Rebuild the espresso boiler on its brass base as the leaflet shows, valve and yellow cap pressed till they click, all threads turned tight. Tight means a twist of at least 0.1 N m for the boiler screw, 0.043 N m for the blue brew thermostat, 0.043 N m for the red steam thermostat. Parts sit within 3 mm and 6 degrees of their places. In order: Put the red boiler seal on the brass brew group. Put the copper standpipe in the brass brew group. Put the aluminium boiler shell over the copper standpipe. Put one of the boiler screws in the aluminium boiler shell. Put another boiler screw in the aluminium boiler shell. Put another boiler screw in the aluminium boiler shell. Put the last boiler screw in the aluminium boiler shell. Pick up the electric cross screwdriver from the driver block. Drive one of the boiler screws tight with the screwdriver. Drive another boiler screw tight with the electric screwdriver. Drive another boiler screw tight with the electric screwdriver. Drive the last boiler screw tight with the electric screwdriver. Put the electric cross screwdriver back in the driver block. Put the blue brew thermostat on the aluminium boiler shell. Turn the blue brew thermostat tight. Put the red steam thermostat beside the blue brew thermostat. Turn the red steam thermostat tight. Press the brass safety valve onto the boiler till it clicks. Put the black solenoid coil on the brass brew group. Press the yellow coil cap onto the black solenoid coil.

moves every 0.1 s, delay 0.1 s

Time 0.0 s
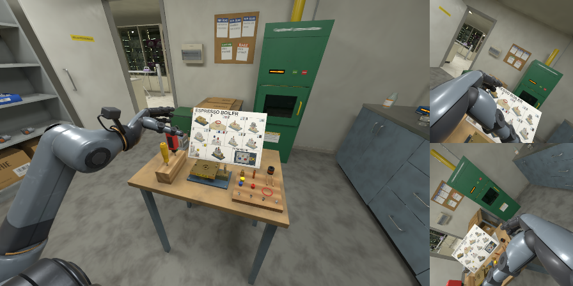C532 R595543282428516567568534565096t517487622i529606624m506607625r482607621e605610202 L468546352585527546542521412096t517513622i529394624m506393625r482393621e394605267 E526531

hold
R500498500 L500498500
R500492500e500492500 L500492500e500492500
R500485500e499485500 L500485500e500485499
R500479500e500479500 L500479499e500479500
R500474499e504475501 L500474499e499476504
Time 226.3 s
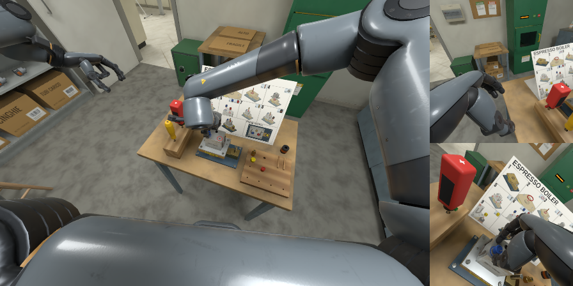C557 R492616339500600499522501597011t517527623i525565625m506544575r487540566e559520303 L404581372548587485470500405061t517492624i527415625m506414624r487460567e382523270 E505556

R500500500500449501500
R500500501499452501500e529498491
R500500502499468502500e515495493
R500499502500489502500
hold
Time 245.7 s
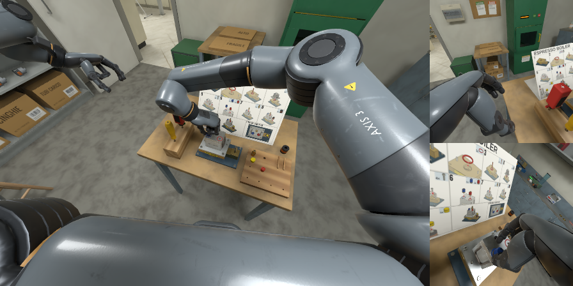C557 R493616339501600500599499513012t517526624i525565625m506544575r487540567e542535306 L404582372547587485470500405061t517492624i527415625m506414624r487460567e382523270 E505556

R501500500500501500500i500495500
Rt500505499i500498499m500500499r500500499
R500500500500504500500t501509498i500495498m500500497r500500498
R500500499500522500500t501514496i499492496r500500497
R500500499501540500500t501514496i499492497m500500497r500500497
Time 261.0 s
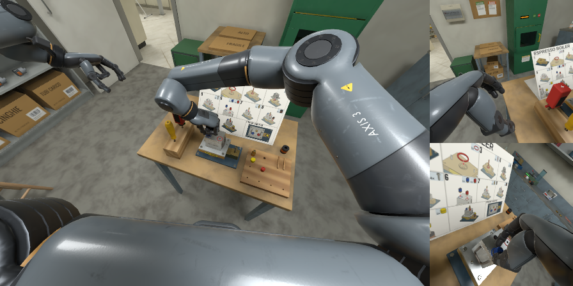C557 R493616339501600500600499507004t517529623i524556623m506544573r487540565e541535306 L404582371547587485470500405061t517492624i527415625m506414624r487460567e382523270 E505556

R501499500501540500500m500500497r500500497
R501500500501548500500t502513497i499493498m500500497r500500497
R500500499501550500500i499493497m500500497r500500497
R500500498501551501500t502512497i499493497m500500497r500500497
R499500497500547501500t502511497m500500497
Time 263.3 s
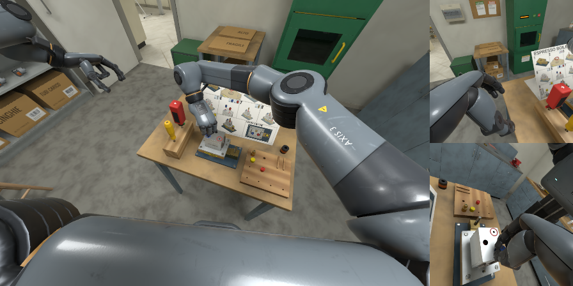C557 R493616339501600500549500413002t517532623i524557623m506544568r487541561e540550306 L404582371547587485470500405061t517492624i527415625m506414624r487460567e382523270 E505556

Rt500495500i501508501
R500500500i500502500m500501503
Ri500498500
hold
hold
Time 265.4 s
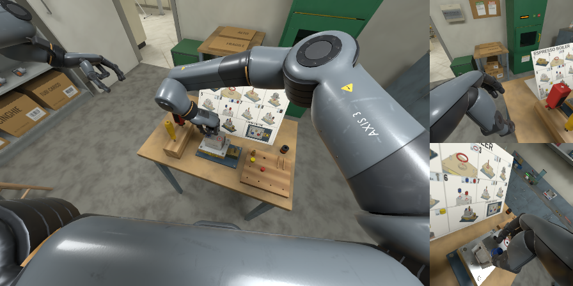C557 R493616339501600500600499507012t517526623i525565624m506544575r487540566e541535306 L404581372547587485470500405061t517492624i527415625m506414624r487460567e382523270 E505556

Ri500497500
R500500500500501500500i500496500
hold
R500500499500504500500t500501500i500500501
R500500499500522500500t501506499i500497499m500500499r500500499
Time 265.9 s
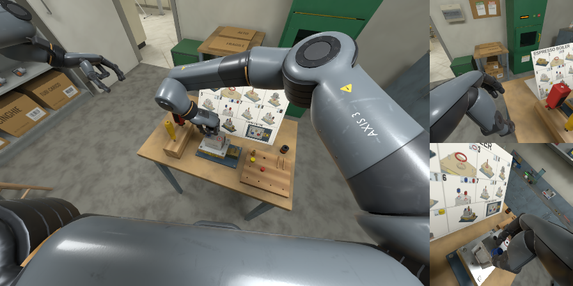C557 R493616339501600500600499505010t517525623i525560625m506544575r487540566e541535306 L404581372547587485470500405061t517492624i527415625m506414624r487460567e382523270 E505556

R499500500501540500500t501511498i499493497m500500497r500500497
R499500500501548500500t501515497i499488496
R499500500501549501500i499491497m500500497r500500497 L500500500
R500500500501550501500m500500497r500500497
R500500499500546501500t503510497i499490496m500500497
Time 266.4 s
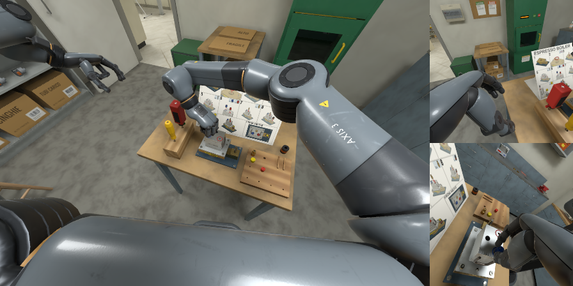C557 R493616339501600500575500434001t516533623i524556623m506544571r487541563e538545306 L404582371547587485470500405061t517492624i527415625m506414624r487460567e382523270 E505556

R499501498500529500500t503509498m500500497r500500497
R498500498t502510497i499492497m500500497r500500497
Rm500500497
Rm500500497r500501497
R499499499500500500500m500500497
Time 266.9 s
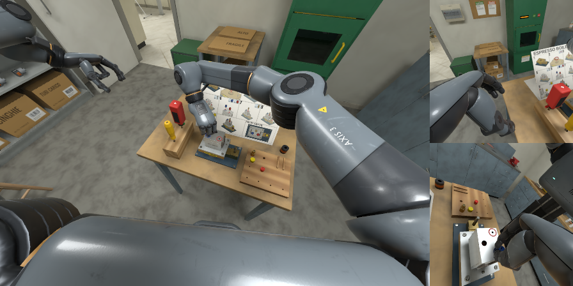C557 R493616339501600500546499411000t517535622i524553623m506544566r487541559e540551306 L403581371547587485470500405061t517492624i527415625m506414624r487460567e382523270 E505556

Ri499492497
Rm500501498r500501499
hold
Rt501509498
R498500498t501506498i500496498m500500502r500500501
R497500497500498501500t501498500i501505501m500499507r500499505
Rt500492501i501513502r500498508
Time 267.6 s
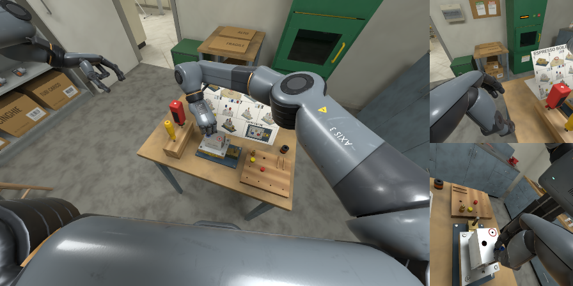C557 R493616339502600500546499411000t517535622i524553623m506545564r487542557e540551306 L403581371547587485470500405061t517492624i527415625m506414624r487460567e382523270 E505556

Rt500491501i501514502m500498508r500500507
R497500498t499492501i501513501m500500506r500500506
R500500500t500496500i501505500r500500503 L500500500
Rt500499500i500501500r500499502
Ri500498500 L502500501
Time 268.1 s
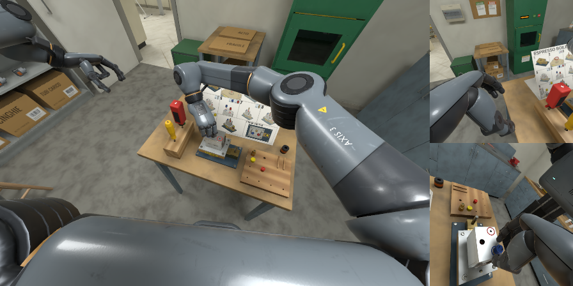C557 R492616339501600500547499412015t517525623i526569625m506544574r487541566e540551306 L404582372547587485470500405061t517492624i527415625m506414624r487460567e382523270 E505556

hold
Ri500499500
hold
hold
hold
R501488500t500499500i500502500
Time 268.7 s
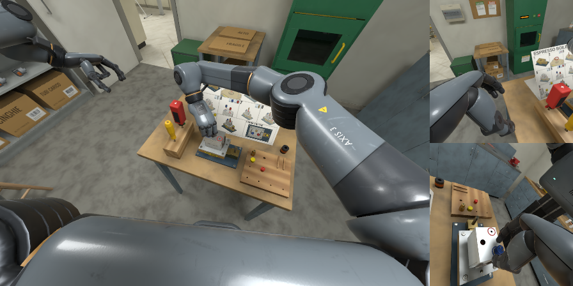C557 R492616339501600500547499412014t517525623i525567625m506544575r487540567e540551306 L404582372547587485470500405061t517492624i527415625m506414624r487460567e382523270 E505556

R505477500500498500500e508483501
R519474500500491500500e517468502 L500499499
R535477499500482500500e526458501
R545484498499475500500e530458498 L500499499
R549493496499471500500e535466495
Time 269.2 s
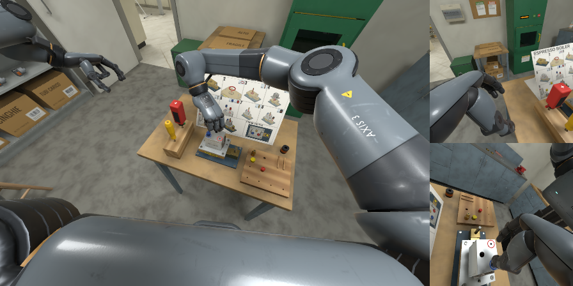C557 R500606339501600501559500419016t517524623i526569625m506544575r487540567e548538307 L404581372548587485470500405061t517492624i527415625m506414624r487460567e382523270 E505556

R546502491499469500500
R542509486499468500500
R536514483499468499500
R533517480499468499500
R530519477499469500500
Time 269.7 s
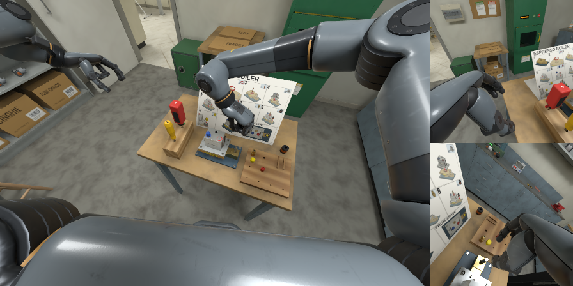C557 R524608334500600500594500466016t517524623i526569625m506544575r487540567e567524303 L404581372547587485470500405061t517492624i527415625m506414624r487460567e382523270 E505556

R529521476500468500500
R530522476500468500500
R531522475499469499500
R530523475499472499500
R528524476500475500500
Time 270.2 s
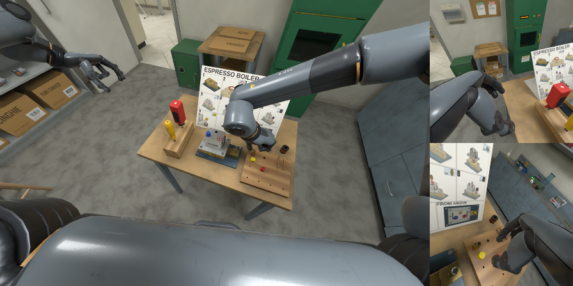C557 R540620321500600500597500525016t517524623i526569625m506544575r487540567e583520296 L404581372548587485470500405061t517492624i527415625m506414624r487460567e382523270 E505556

R524523479500479500500
R518521484499486500500
R509519492499493500500
R503515497
R500509500
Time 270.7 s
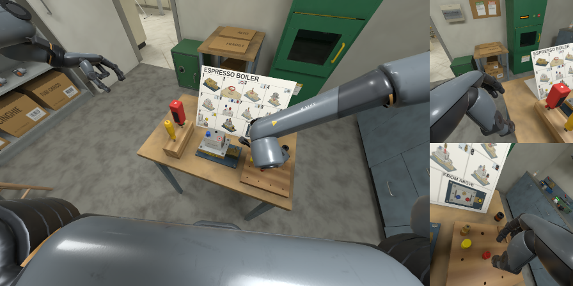C557 R551632312500600500583500556016t517524623i526569625m506544575r487540567e591521292 L404581372547587485470500405061t517492624i527415625m506414624r487460567e382523270 E505556

hold
hold
R501499499
R501501499
R500507500
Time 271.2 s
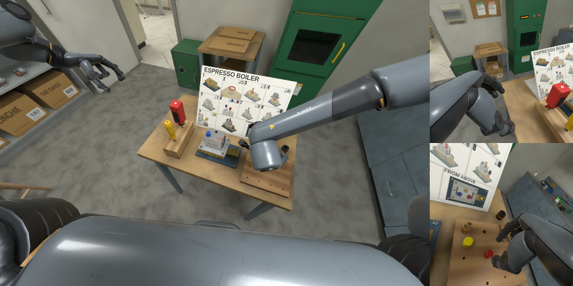C557 R552634311500600500583500556016t517524623i526569625m506544575r487540567e590523293 L404581372547587485470500405061t517492624i527415625m506414624r487460567e382523270 E505556

R500514500
R500518499501500500500
R500518500
R501515499
R501511499
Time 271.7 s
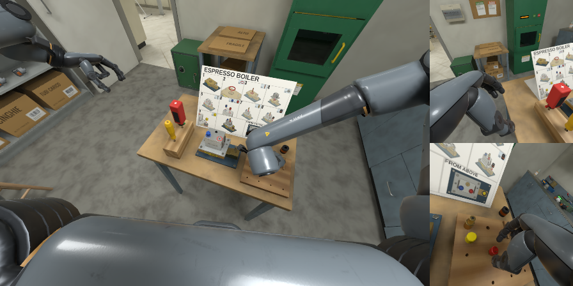C557 R552642311500600500583500556016t517524623i526569625m506544575r487540567e588528296 L404581372547587485470500405061t517492624i527415625m506414624r487460567e382523270 E505556

R500506500
hold
hold
hold
R500500500t500505500i499496500
hold
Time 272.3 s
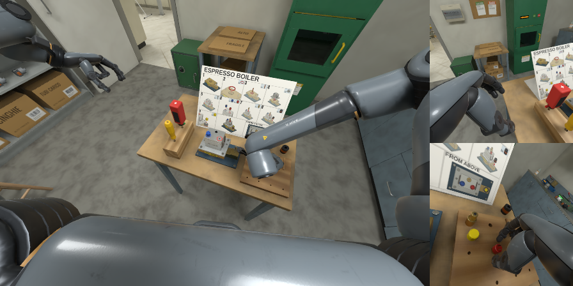C557 R552645311500600501583500556016t517524623i526569625m506544575r487540567e588531297 L404581372547587485470500405061t517492624i527415625m506414624r487460567e382523270 E505556

Ri499495500
Rt500503500i499495500
Rt500503500i499495500
Rt500503500i499495500
Rt500503500i499495500
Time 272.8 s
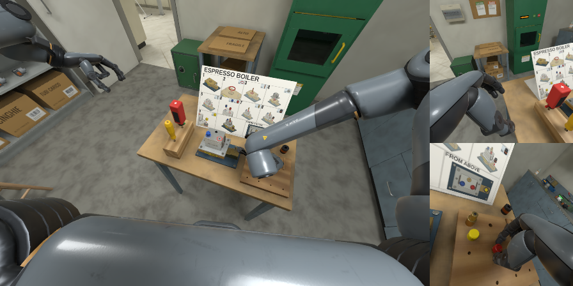C557 R552645311500600501583500556006t517530623i525562625m506544575r487540567e588531297 L404581372547587485470500405061t517492624i527415625m506414624r487460567e382523270 E505556

Ri500496499
Rt501509497i499490496m500500498r500500498
Rt502516494i499485493m500500497r500500497
Rt503518494i499484493
Ri499484493m500500497r500500497
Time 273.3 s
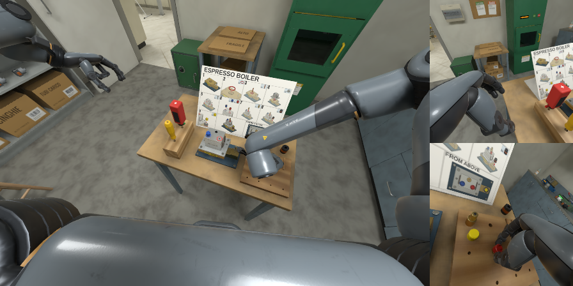C557 R552645311500600501583500556003t515532623i525559624m506544572r487540565e588531297 L404581372547587485470500405061t517492624i527415625m506414624r487460567e382523270 E505556

Rm500500497r500500497
Rt504517495m500500497
Rm500500497r500500497
R499493500
R498482501m500500497r500500497
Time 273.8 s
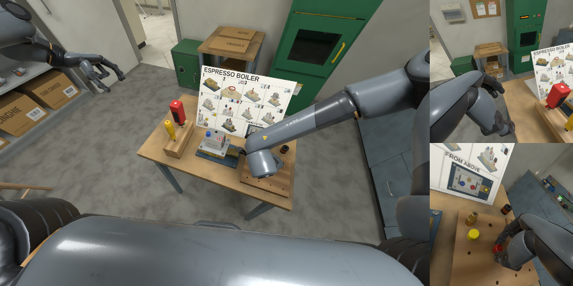C557 R552645311500600500583500556002t515533623i525559624m506544568r487540561e588531297 L404581372547587485470500405061t517492624i527415625m506414624r487460567e382523270 E505556

R491472505
R480467511m500500497r500501498
R468467516500497500500
R460470521500490500500
R460475521499482500500t505517495m500501499r500501499
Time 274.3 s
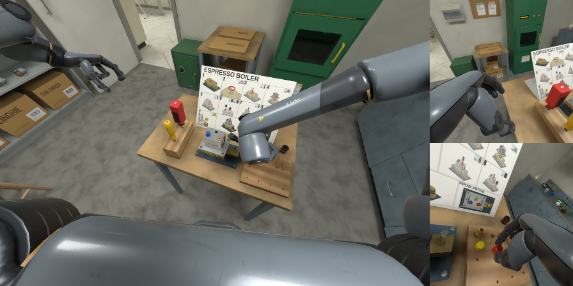C557 R541628317500600501581500559002t515533623i525559624m506544564r487541558e586522296 L404581372547587485470500405061t517492624i527415625m506414624r487460567e382523270 E505556

R466480518499474500500
R472482515500469500500
R476484513500467501500
R476485512500467501500
R476485512500467501500 L501500500
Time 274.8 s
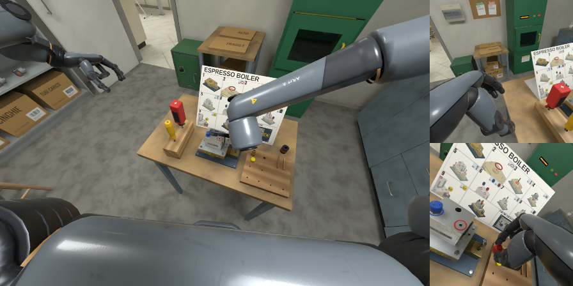C557 R524618326500600500540500592003t516533623i525559624m506545564r487542557e582515294 L404581372547587485470500405061t517492624i527415625m506414624r487460567e382523270 E505556

R475485513500467501500
R473485514500467501500e505491492
R472487515500469501500 L499500500
R473491515500474501500
R478499512500482501500 L500500500
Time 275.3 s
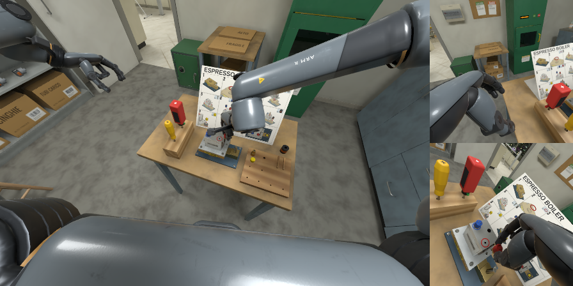C557 R509610333501600500481500598003t516533623i525559624m506545564r487542557e584510291 L403581372547587485470500405061t517492624i527415625m506414624r487460567e382523270 E505556

R489509506500492501500
R497511501
R501506500
hold
hold
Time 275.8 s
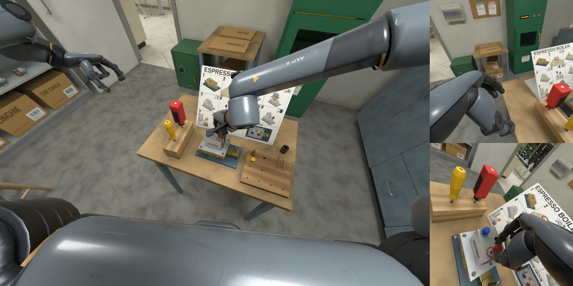C557 R505613336500600500469500595003t516533623i525559624m506545564r487542557e582513293 L404581372547587485470500405061t517492624i527415625m506414624r487460567e382523270 E505556

hold
R499502500
R499504499
R500504498500500501500
R500503499
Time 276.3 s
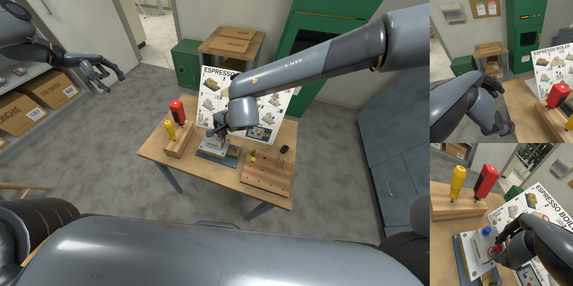C557 R504614335500600500469500595003t516533623i525559624m506545564r487542557e582513293 L404581372547587485470500405061t517492624i527415625m506414624r487460567e382523270 E505556

R500502500
R500502500
R500502500
hold
R500501500
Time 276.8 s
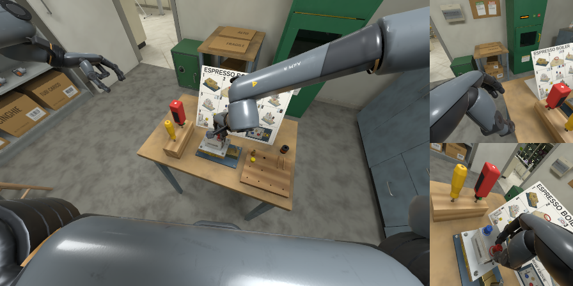C557 R504616335499600500469500595003t516533623i525559624m506545564r487542557e582514294 L404581372547587485470500405061t517492624i527415625m506414624r487460567e382523270 E505556

hold
R501502500
R500502500
R500502500
R501500500t506517494r500501500
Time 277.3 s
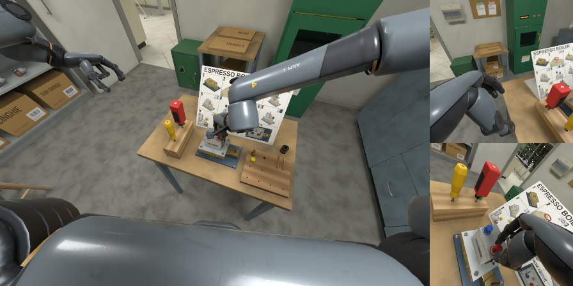C557 R504616336499600500469500595003t516533623i525559624m506545564r487542557e582515294 L404581372547587485470500405061t517492624i527415625m506414624r487460567e382523270 E505556

hold
hold
hold
hold
R500500500
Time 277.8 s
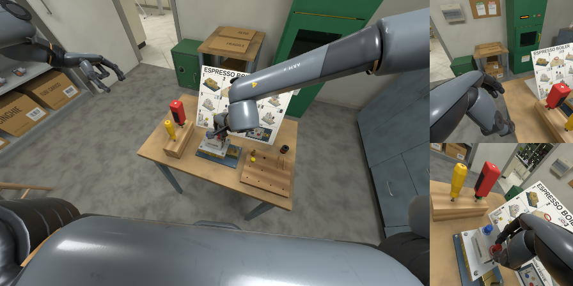C557 R504616335499600500469500595003t517533623i525559624m506545564r486543557e582514294 L404581372547587485470500405061t517492624i527415625m506414624r487460567e382523270 E505556

R500500499500511500500
R500500499500529499500
R500500499500542499500
R500500499500546500500e465506514
R500500499500547500500
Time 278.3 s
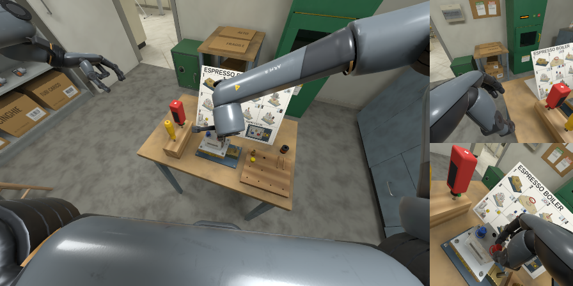C557 R505616335499600500515501599003t517532623i525559624m506545564r486543557e575516298 L404581372547587485470500405061t517492624i527415625m506414624r487460567e382523270 E505556

R499500499500547499500t503518494
R499500499500546499500
R499500500500546499500
R499500500500546500500
R499499500500546500500
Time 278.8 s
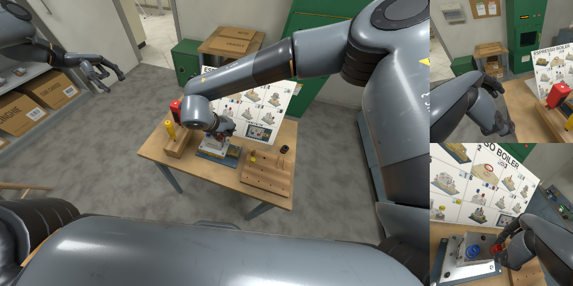C557 R504616334499600500586501551003t516533623i525559624m506545564r486543557e558523304 L404581372547587485470500405061t517492624i527415625m506414624r487460567e382523270 E505556

R498499500500547500500
R498500500500547500500
R498500501500546500500
R498499501500546500500
R498499501500547501500
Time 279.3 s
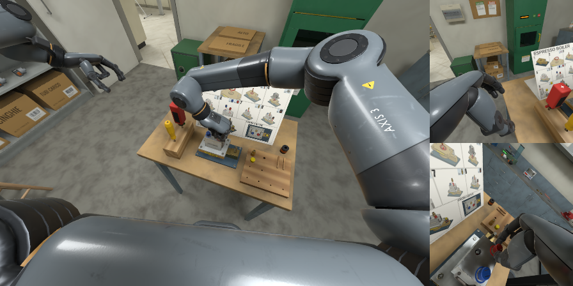C557 R503616334500600500594500467003t516533623i525559624m506545564r486543557e551535307 L404581372547587485470500405061t517492624i527415625m506414624r487460567e382523270 E505556

R498500502500547501500
R498499502500546501500e510514501
R498499502500546500500
R498500502500546500500
R499500502501546501500
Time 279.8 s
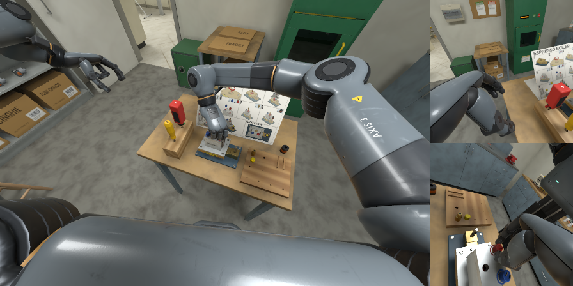C557 R502616334500600500534500406003t516534623i525560624m506545564r486543557e555544308 L404581372547587485470500405061t517492624i527415625m506414624r487460567e382523270 E505556

R499499502500536501500
R499499501500517501500
R499499501500504501500
hold
hold
